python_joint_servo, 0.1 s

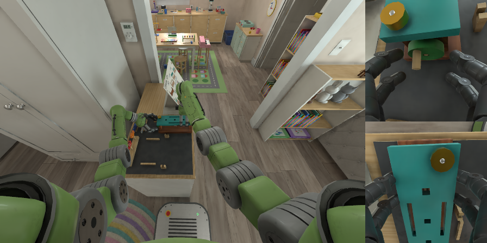R joints -20 44 20 37 136 126 -26, 646 -1 103, -1 2 -100, -100 -1 1, 73, tips 18 -45 146, 18 44 146, -18 45 146, -18 -44 146. L joints 20 26 26 38 83 -113 13, 642 203 53, 20 -68 -70, -97 -3 -25, 61, tips 18 39 146, 18 -38 147, -18 -38 147, -18 38 146. Torso joints 729. Base. Camera 122 -8 750, 62 2 -79, 2 -100 -1
right.servo_j([-0.344, 0.769, 0.355, 0.648, 2.372, 2.202, -0.447])
right.gripper.move(0.073)
right.move_thumb(0.018, -0.045, 0.146)
right.move_index(0.018, 0.044, 0.146)
right.move_middle(-0.018, 0.045, 0.146)
right.move_ring(-0.018, -0.044, 0.146)
left.servo_j([0.351, 0.453, 0.455, 0.661, 1.446, -1.967, 0.230])
left.gripper.move(0.061)
left.move_thumb(0.018, 0.039, 0.146)
left.move_index(0.018, -0.038, 0.147)
left.move_middle(-0.018, -0.038, 0.147)
left.move_ring(-0.018, 0.038, 0.146)
torso.move(0.729)
base.move(0.000, 0.000, 0.000)

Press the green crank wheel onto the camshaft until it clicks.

right.servo_j([-0.343, 0.772, 0.353, 0.648, 2.371, 2.203, -0.436])
right.gripper.move(0.059)
right.move_thumb(0.018, -0.016, 0.141)
right.move_index(0.016, -0.004, 0.132)
right.move_middle(-0.020, -0.004, 0.131)
right.move_ring(-0.020, 0.004, 0.131)
left.servo_j([0.344, 0.447, 0.460, 0.666, 1.444, -1.962, 0.233])
left.move_thumb(0.018, 0.038, 0.146)
left.move_index(0.018, -0.038, 0.146)
left.move_ring(-0.018, 0.037, 0.147)
